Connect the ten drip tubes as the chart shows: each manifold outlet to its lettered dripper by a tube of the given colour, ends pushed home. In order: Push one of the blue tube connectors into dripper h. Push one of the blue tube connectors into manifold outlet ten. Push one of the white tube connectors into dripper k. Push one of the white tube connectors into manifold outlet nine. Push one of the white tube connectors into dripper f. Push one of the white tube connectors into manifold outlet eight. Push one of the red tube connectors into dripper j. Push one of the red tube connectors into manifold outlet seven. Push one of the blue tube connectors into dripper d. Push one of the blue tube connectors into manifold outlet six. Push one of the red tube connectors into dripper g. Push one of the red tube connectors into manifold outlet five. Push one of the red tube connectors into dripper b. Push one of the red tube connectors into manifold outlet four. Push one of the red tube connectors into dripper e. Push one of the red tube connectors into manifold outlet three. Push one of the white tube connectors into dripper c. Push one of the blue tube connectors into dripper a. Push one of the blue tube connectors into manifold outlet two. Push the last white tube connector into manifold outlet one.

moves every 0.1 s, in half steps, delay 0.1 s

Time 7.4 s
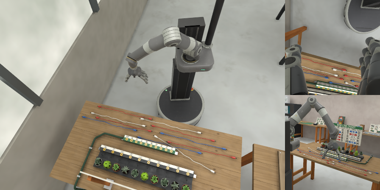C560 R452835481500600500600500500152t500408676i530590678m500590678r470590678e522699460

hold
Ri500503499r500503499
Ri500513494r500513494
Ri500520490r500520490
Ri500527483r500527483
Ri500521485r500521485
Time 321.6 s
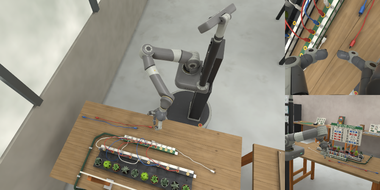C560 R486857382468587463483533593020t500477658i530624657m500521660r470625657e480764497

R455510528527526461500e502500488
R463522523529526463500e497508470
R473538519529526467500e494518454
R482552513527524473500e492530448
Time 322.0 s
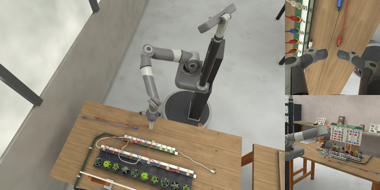C560 R479861388486598484506517598020t500477658i530624657m500520660r470625657e480765494

R490556508521518479500
R494554506516512485500
R496544504510508492500
R498530502
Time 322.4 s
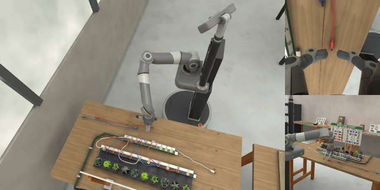C560 R477874390500600500520500598020t500477658i530624657m500520660r470625657e478773483

R500518502
hold
hold
hold
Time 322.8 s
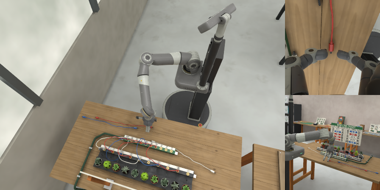C560 R477876390500600500521500598020t500477658i530624657m500520660r470625657e478774483

R500510500
R498520500
R498530498
R500534500e494528496
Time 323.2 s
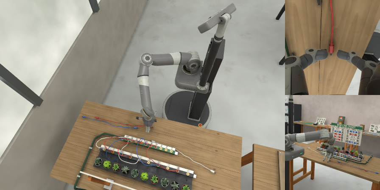C560 R477880390500600500521500598020t500477658i530624657m500520660r470625657e477776482

R500530500
R498524500
R500516500
R502510500
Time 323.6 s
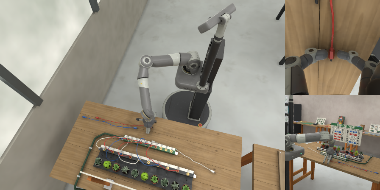C560 R477886390500600500521500598020t500477658i530624657m500520660r470625657e477781482

R500504500
R500502500
Rt500504500m500495500
Rt500505500
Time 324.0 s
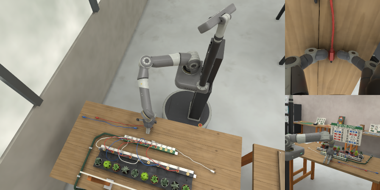C560 R477887390500600500521500598019t500478658i530624657m500520660r470625657e477781481

Rm500495500
Rt500504500m500495500
Rt500504500m500495500
Rt500499499m500499499
Rt500501498i500498502m500495497r500498502
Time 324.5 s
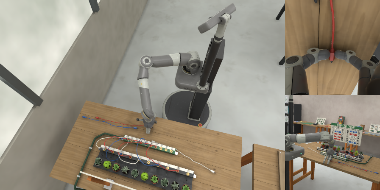C560 R477887390500600500521500598009t500482659i530624657m500514661r470625657e477781481

Rt500503498i500496504m500493497r500496504
Ri500495505m500494498r500495504
Ri500497503m500496499r500495504
Rm500496498r500496503
